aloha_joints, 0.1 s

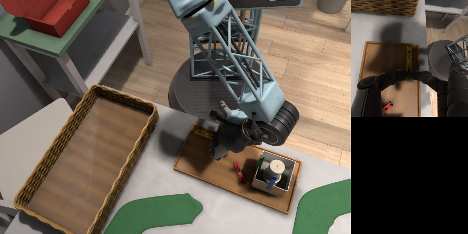R joints 29 55 45 110 -63 73 -102, 598 -63 45, -27 -44 -86, -91 41 8, 5, tips 0 -16 158, 30 110 169, 0 12 160, -30 116 165. Torso joints 512. Camera 1000 -106 889, -49 -9 -87, -3 100 -9
[0.499, 0.964, 0.781, 1.927, -1.096, 1.272, -1.782, 0.04, 0.000, -0.016, 0.158, 0.030, 0.110, 0.169, 0.000, 0.012, 0.160, -0.030, 0.116, 0.165, 0.512]

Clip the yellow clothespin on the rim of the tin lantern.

[0.494, 0.906, 0.799, 1.957, -1.099, 1.245, -1.679, 0.00, 0.000, -0.014, 0.156, 0.030, 0.115, 0.165, 0.000, 0.010, 0.159, -0.030, 0.116, 0.165, 0.511]
